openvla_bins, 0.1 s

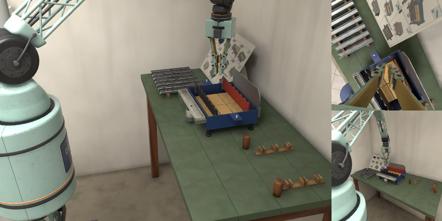R 251 -195 1566, 3 87 48, 92 16 -36, 11. Base. Camera 795, -3 -87 -49

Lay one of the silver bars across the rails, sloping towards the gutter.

119 127 138 129 141 134 16 128 128 128
